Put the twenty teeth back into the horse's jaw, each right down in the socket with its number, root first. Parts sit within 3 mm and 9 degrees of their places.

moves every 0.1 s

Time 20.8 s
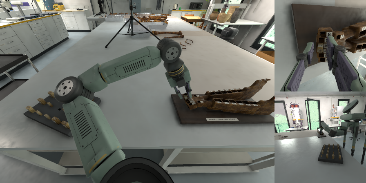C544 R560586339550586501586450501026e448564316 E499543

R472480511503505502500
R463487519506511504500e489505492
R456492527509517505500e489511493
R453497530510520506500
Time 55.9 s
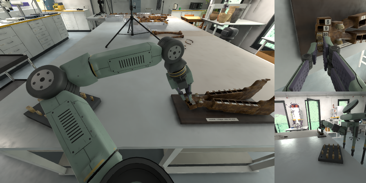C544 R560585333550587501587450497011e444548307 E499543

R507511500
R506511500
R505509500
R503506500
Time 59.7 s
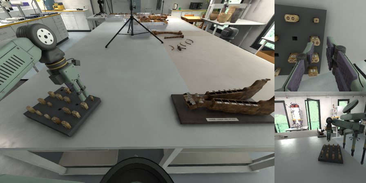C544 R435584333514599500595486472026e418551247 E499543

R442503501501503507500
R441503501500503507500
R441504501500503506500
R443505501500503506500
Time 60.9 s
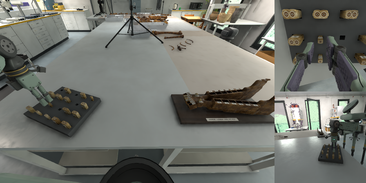C544 R390591333500600500594500465026e417553250 E499543

R501509500
R501517500501500501500
R500519500
R500515500
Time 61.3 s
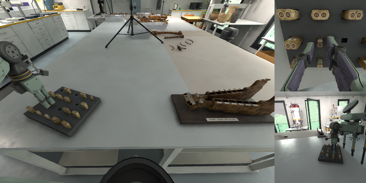C544 R390596333499600500594501465026e416556248 E499543

R500510500
R500506500
hold
hold
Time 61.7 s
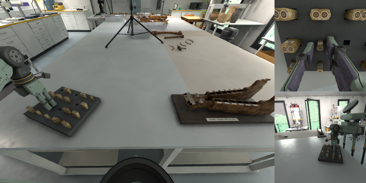C544 R390599333499600500594501465026e416557248 E499543

R500499500500500500482
hold
hold
hold
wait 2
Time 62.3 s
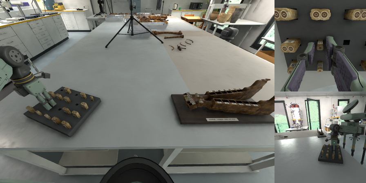C544 R390599333499600500594501465023e416557248 E499543

hold
hold
hold
R500500500500500500496
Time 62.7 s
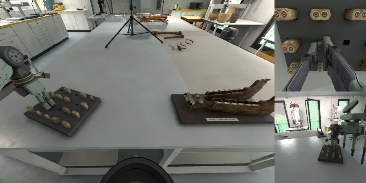C544 R390599333499600500594501465011e416557248 E499543

R500499500
R500494500
R500486500
R500476501
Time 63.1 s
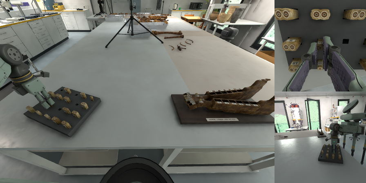C544 R390596333499600500594501465011e416556248 E499543

R500470500
R500470500
R500475500
R500484500
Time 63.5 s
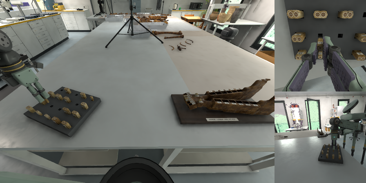C544 R390586333499600501594501465011e418550251 E499543

hold
hold
hold
R514498500500499499500
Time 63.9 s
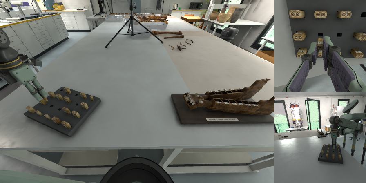C544 R390583333499600500594501465011e418549251 E499543

R529496499500498498500
R544493499500498497500
R551492498500497495500
R557492499500496494500
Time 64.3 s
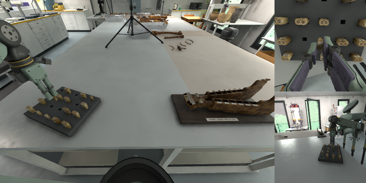C544 R406581333503600501595498467011e419548247 E499543

R557492498499496493500
R559492498499496493500
R558493498499496493500
R559493499499496493500
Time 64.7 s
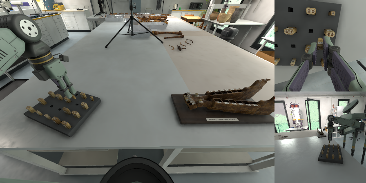C544 R430578332511599500596490473011e420546246 E499543

R558493499500496493500
R559494499500496493500
R558494499499496493500
R558495499499496493500e499503515
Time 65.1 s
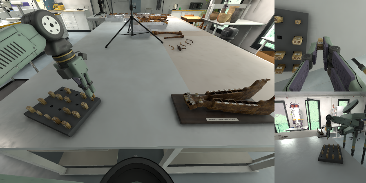C544 R453576331519598500596482478011e421543248 E499543

R560495499499496493500e498505517
R559496499499496494500
R559496499499496494500
R558496499499496493500e503500521
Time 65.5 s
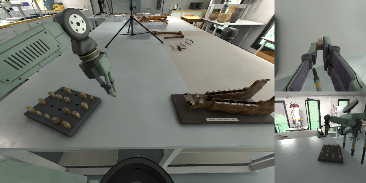C544 R478574331526596500595474484011e421542254 E499543

R558497499499496493500e501507527
R560498499499496493500e501511534
R560499499499497494500e504508537
R559499499499497493500e507503534
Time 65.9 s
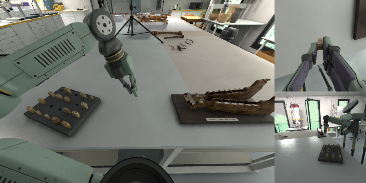C544 R501573330534594500594466489011e423545267 E499543

R559499499499496493500e510505538
R559499499499496493500e513502537
R560500500499496493500e516498536
R559500499498496493500e519501540
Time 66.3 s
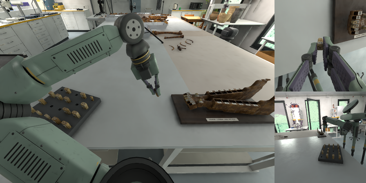C544 R526573330542591501591458495011e428544282 E499543

R557500499498496494500e521501539
R557503499499497494500e524503540
R552506499499497495500e524504536
R541509499e520503528
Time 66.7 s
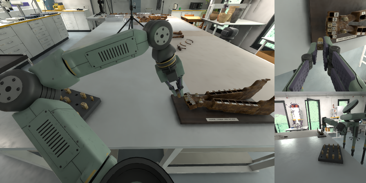C544 R549574329548588500588452500011e438545298 E499543

R528511500500499498500
R515508501
hold
hold
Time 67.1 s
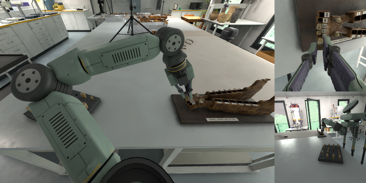C544 R556577329550587501587450501011e442545303 E499543

hold
R504506500
R507512501
R508514501
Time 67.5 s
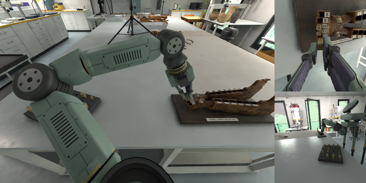C544 R558579329550587500587450501011e442545304 E499543

R506512501
R505509500500500499500
R505509500
R506510500
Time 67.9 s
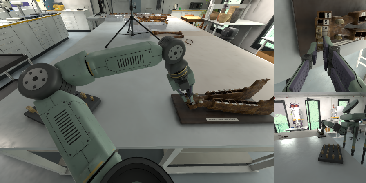C544 R560584329550586500586450501011e443546305 E499543

R507512500
R506511500
R505509500
R504505500
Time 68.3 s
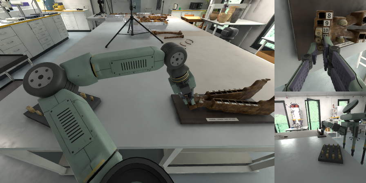C544 R563588329550586500586450501011e445546307 E499543

R502503500
R501502500
hold
hold
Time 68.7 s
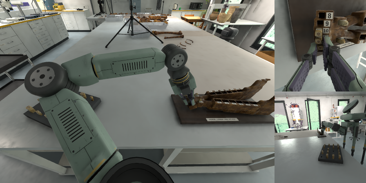C544 R563589329550586501586450501011e445546307 E499543

R500500500500500500515
hold
hold
hold
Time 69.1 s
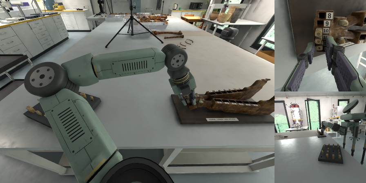C544 R563589329550586501586450501026e445546307 E499543

hold
hold
R499499500
R494490500
R486481499
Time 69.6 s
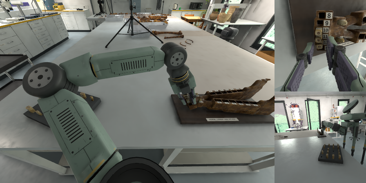C544 R562586329550586501586450501026e444546306 E499543

R475479499500500501500
R465483499501501502500
R455490499501502504500
R447495497501503505500
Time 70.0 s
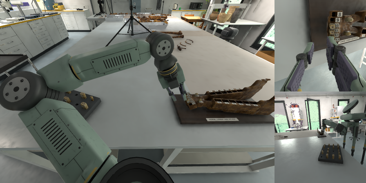C544 R546580329547588501588453499026e436547298 E499543

R443498497501504506500
R443500497501504506500
R442501497501504506500e477519470
R442501497501503506500
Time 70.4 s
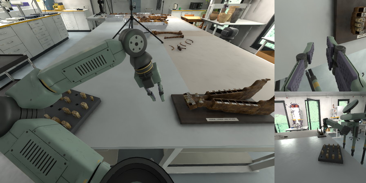C544 R522580327541591501591459493026e426554285 E499543

R442502497501503506500
R443502497501504506500
R442502497501504506500
R442502497501504506500
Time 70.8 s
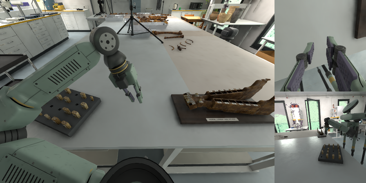C544 R499580326535594501593466488026e419561272 E499543

R442502497501504506500e491499462
R442502498501503506500e495485456
R441502497501503507500e500473452
R441503497501504507500e502479459
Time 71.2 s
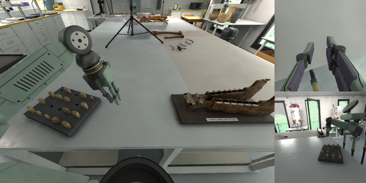C544 R476581325527596501595473483026e416558255 E499543

R443502497500504506500e503483466
R442503497500503506500e503488471
R443503497501503506500e505486474
R442503497501504506500e506487477
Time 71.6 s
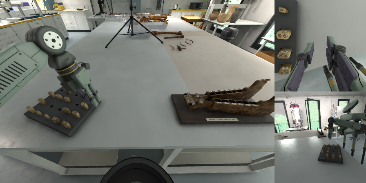C544 R452583323520598500596480478026e417553242 E499543

R442502497501504506500e504493484
R442503498501504506500
R444504498500503506500e502496492
R443504497500503506500e505489492
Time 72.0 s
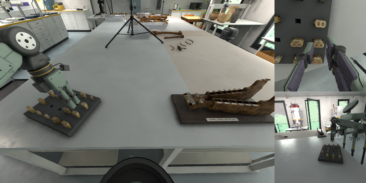C544 R429584322513599500595487473026e418551237 E499543

R442503497501504506500e503492495
R443503498501504506500
R443504498500503506500
R443505498500503507500
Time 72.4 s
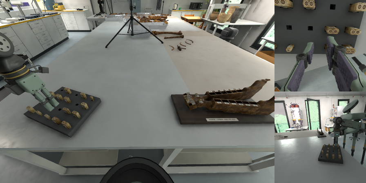C544 R405585321506600500595494468026e419550236 E499543

R447507498500503506500
R451509499500503505500
R463513500500502503500
R476515500
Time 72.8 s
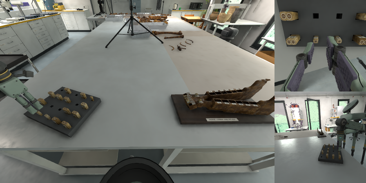C544 R387589320501600499594499465026e418552239 E499543

R489511501
hold
hold
R501500500500500501500
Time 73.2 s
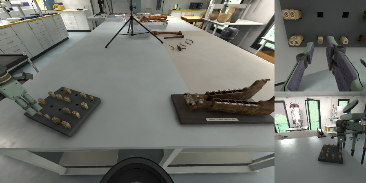C544 R385591320501600500594499465026e417554239 E499543

hold
R500500500
R500501500
R500509500
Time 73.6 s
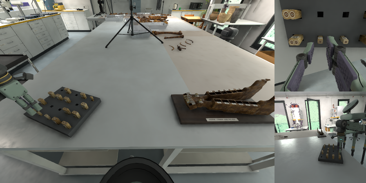C544 R385592320500600500594500465026e417554239 E499543

R500517500501500500500
R500519500
R500515500
R500509500
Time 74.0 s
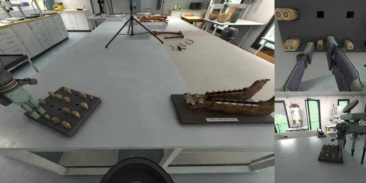C544 R385599320500600500594500465026e416557237 E499543

R500505500
R500502500
hold
R500500500500500500482
hold
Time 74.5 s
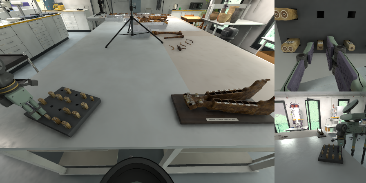C544 R385599320500600501594500465026e416558237 E499543

hold
hold
hold
hold
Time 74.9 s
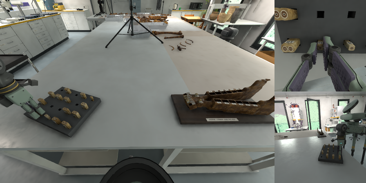C544 R385599320500600500594500465011e416558237 E499543

hold
R500500500500500500496
R500499500
R500493500
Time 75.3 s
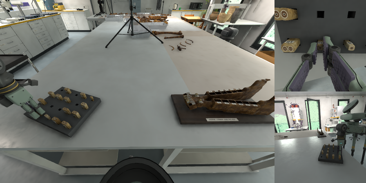C544 R385599320500600500594500465011e416558237 E499543

R500486500
R500476500
R500470500
R500470500
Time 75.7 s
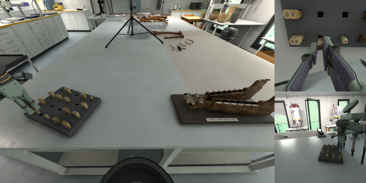C544 R385589320500600501594500465011e417554238 E499543

R500474500
R500485500
hold
hold
hold
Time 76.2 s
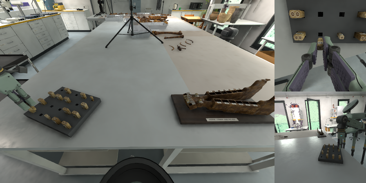C544 R385584320500600500594500465011e418550240 E499543

hold
R514498501500500499500
R530495501500499498500
R545493501500498497500
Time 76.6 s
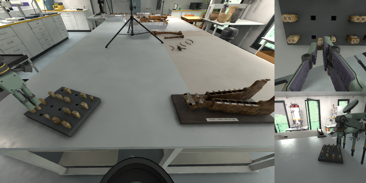C544 R393582320501600501594499466011e419550239 E499543

R554492501500496495500
R558492502499496494500
R559491502499496493500
R559491502500496493500
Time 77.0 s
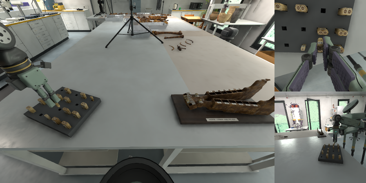C544 R414580321507600500595493470011e420547236 E499543

R561492502500496493500
R560493502499496494500
R560493503499496494500
R561493503499496493500
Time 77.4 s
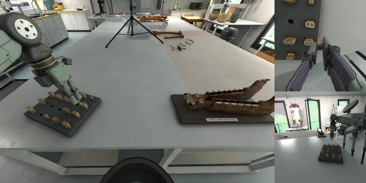C544 R442576322516599500596485476011e421544236 E499543

R562493502499496493500e498502513
R561495502500496493500e497505515
R560495503500496493500
R560495503499496493500e499499520
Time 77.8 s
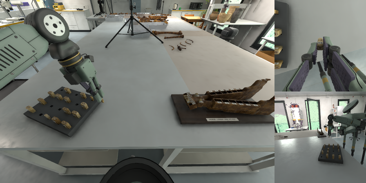C544 R466574323524597501596477482011e421543241 E499543

R562495502499496493500e498503526
R561497502499496493500
R561497503499496493500e501500530
R561497503499496494500e502501535
